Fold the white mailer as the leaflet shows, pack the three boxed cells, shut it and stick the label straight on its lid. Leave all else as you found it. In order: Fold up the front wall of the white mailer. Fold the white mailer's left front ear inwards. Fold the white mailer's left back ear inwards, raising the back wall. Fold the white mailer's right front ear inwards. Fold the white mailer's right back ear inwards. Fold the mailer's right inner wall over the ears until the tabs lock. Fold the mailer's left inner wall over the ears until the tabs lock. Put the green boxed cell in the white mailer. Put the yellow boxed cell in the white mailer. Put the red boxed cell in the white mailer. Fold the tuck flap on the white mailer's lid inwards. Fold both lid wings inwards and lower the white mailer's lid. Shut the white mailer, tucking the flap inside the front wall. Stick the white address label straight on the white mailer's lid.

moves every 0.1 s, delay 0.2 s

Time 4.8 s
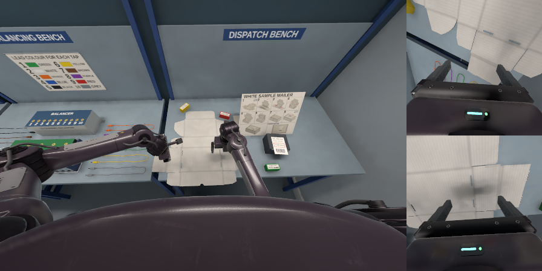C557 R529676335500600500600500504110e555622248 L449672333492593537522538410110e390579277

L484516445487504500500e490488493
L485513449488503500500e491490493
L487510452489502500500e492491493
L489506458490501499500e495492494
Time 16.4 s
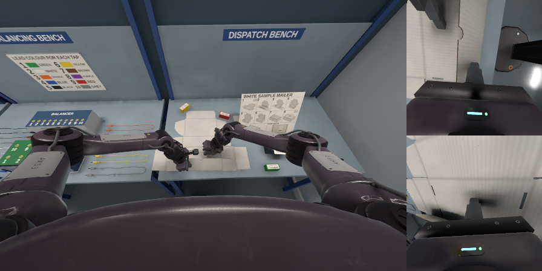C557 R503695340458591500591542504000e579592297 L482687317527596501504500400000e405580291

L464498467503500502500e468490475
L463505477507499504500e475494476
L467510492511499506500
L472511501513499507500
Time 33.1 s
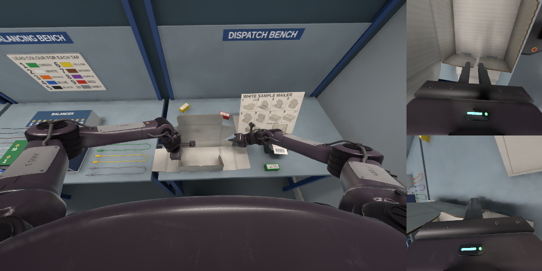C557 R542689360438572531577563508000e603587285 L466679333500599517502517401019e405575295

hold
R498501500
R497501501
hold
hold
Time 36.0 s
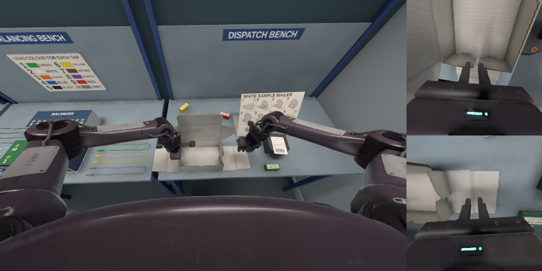C557 R557677337487599507599513508016e611574285 L466679333500599517502517401018e405575294

R539526499494497492500
R522527499496498495500
R506523500
R500513499
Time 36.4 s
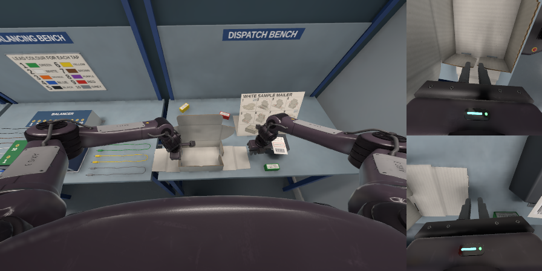C557 R576687337499600497599502512016e609575286 L466679333500599517502517401018e405575294

R499504499500500499500
R499500500
hold
hold
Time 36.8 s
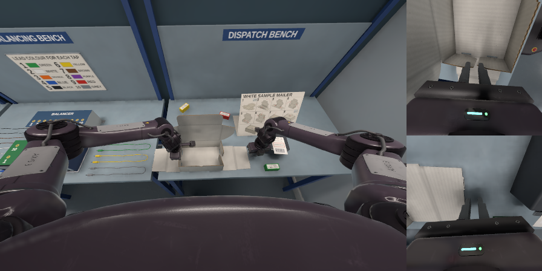C557 R576693336500600496599501512016e607578288 L466679333500599517502517401018e405575294

hold
hold
R499499500
hold
R499499500
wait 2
R499503499 L497514496
R499507499e496501503
R497510499e495502503
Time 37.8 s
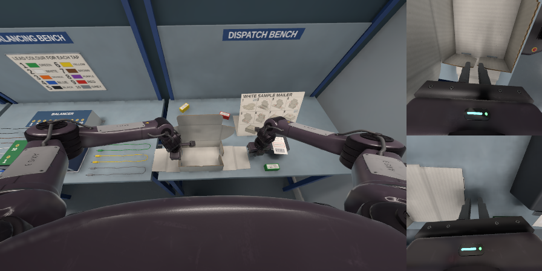C557 R576692336500600497599500512016e606578288 L466679333500599517502517401018e405575294

R495509500
R491506499
R488501499502500500500
R489500500508499501500
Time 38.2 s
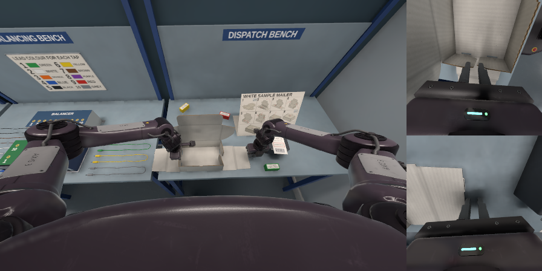C557 R576696336500600497599500512016e605580289 L466679333500599517502517401018e405575295

R491499500514499503500
R491497499517500503500
R490495499517502503500
R490492498512508503500
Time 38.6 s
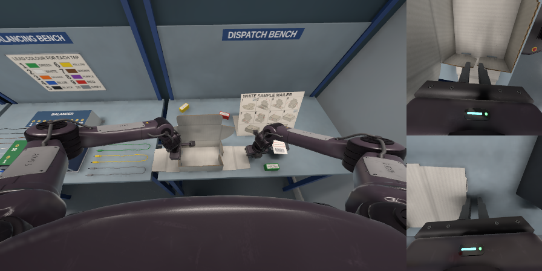C557 R574696336500600508599499512015e609579285 L465679333499599517502517401018e405575295

R489489498506511504500
R488487499501505509500
R488485500500497515500
R485484500500496518500
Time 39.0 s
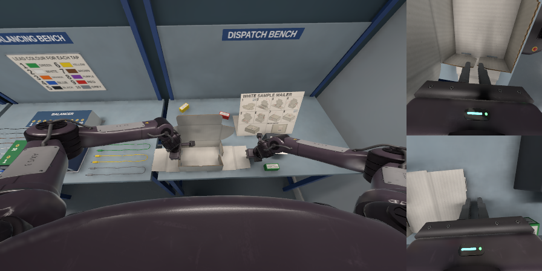C557 R573693336500597526600499501015e615577277 L465679333499599517501517401018e404575295

R482483499500498519500
R478484499500499520500e507492493
R474486499499499520500
R470489499499499520500
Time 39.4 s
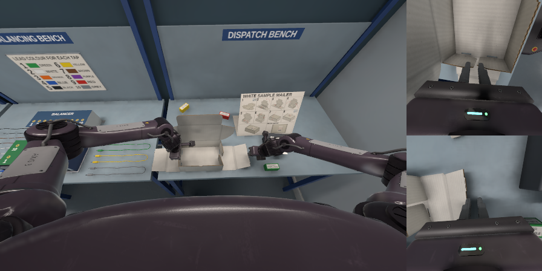C557 R570687336478594526597522503015e620573272 L465679333499599517501517401018e404575295

R472494499499500518528
R475502499500500514500
R477508499500500510540 L497514496
R474501499500500506540
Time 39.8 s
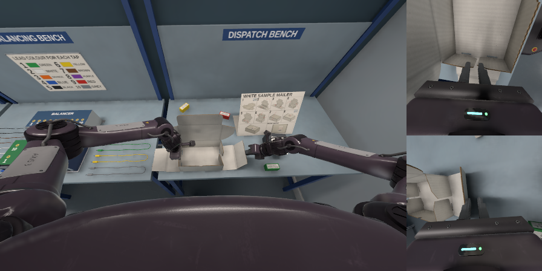C557 R560682335452585524587548503016e621572270 L466679333500599517502517401018e405575295

R471490499500500503540
R464486498502501501534
R460487498503502499509
R459490498503502494500e492505511
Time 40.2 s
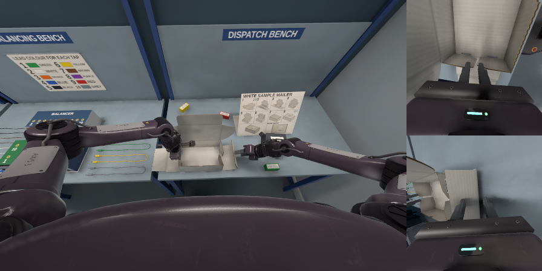C557 R550682335444579525582557503049e619576271 L466679333500599517502517401018e405575295

R461494499504502487478
R464498499505502483500
R469501499504502483472
R476502501503501483500
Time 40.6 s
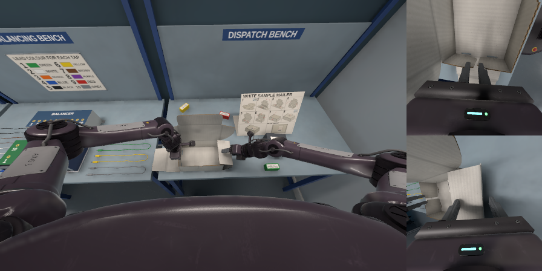C557 R533677335452582531587549503068e616578275 L466679333500599517502517401018e405575295

R480503502503500483493
R484509504504500484500
R489516506505500485493 L496513496
R496521507504500485500e473512515 L495508496
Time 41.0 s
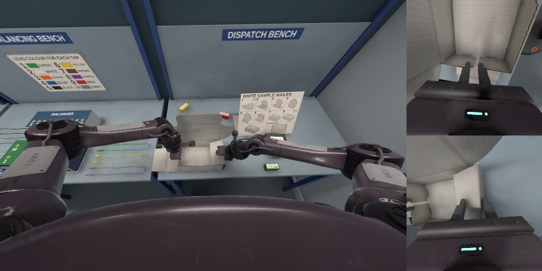C557 R524678335477590537597524503039e606584284 L465679333500599517502517401018e404575295

R500522506502500485492 L496501497
R505518507502500485500 L497493497
R510513505503500485497 L499486497
R515512502502500483500 L500487498
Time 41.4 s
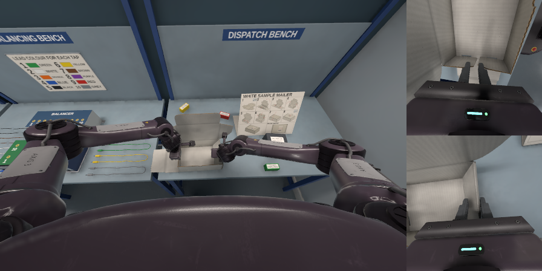C557 R523685337498591542600500504026e595590289 L466678332500599516501516401019e405575294

R516512499501501484500 L501495498
R512510499501501489500
hold
hold
